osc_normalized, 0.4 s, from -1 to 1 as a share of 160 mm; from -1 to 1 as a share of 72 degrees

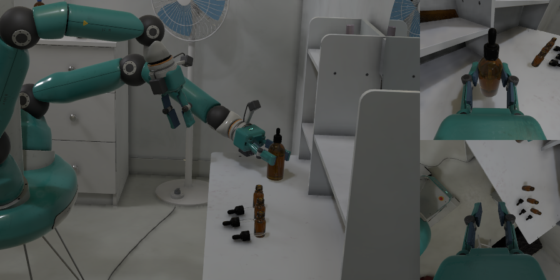R 532 -173 176, 34 5 -94, 81 -51 27, 34. L 779 -97 65, 67 -72 -19, -74 -68 0, 43. Camera 624 -1796 685, -1 95 -32, 100 2 3

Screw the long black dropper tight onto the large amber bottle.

[0.000, 0.000, 0.000, 0.000, 0.000, 0.000, 0.29, 0.004, 0.001, -0.023, 0.000, 0.000, 0.000, 0.31]
